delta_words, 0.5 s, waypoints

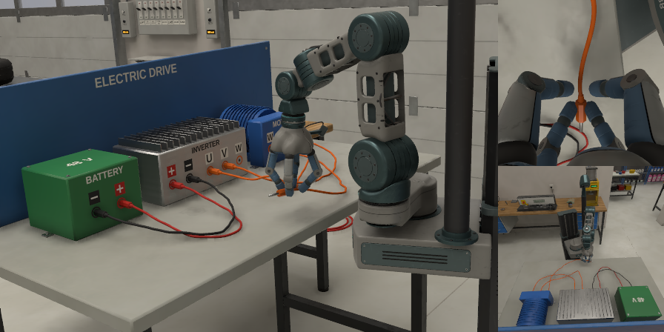R 74 507 1595, -8 100 3, -20 1 -98, 27, tips 0 -27 154, 28 0 151, 0 20 157, -19 0 157. Base. Camera 1431, -2 27 96, 100 6 0

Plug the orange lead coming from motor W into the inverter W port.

R left 31 up 48 away 128 tipaway 3 cw 33 tipleft 12 close 15i500500500m500450456r549500457 B500500500
